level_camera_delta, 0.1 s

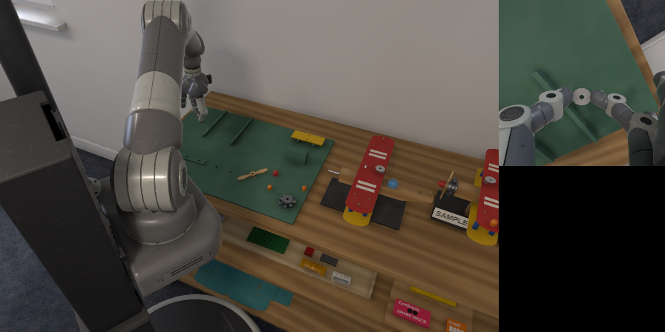R -210 810 1194, 0 100 0, -45 0 89, 22, tips 0 -24 176, 30 98 175, 0 21 178, -30 99 175. Base. Camera 1636, -1 67 74, 100 2 0

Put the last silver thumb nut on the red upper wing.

R520493486500500500485t500506498i500500500m500490497r500500500
